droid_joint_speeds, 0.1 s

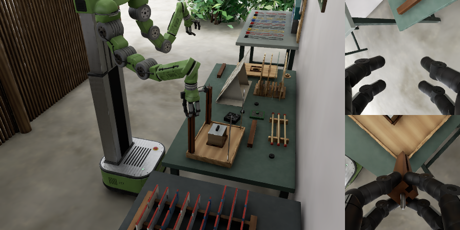R joints 23 37 31 44 121 147 148, 607 -414 274, 0 0 -100, 65 -76 0, 2, tips 19 -8 146, 18 10 146, -18 9 146, -18 -9 146. L joints 63 27 2 118 122 146 121, 328 666 354, 27 51 -82, -39 -72 -57, 46, tips 19 31 147, 18 -31 147, -18 -31 147, -18 31 147. Torso joints 740. Base. Camera 965 -1646 1085, -29 79 -54, 94 33 -4

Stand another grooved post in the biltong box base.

[0.00, 0.01, 0.08, -0.05, -0.08, 0.09, -0.08, 1.00, 0.000, 0.000, 0.000, 0.000, 0.000, 0.000, 0.000, 0.000, 0.000, 0.000, 0.000, 0.000, 0.00, 0.00, 0.00, 0.00, 0.00, 0.00, 0.00, 0.63, 0.000, 0.000, 0.000, 0.000, 0.000, 0.000, 0.000, 0.000, 0.000, 0.000, 0.000, 0.000, 0.000, 0.000, 0.000, 0.00]
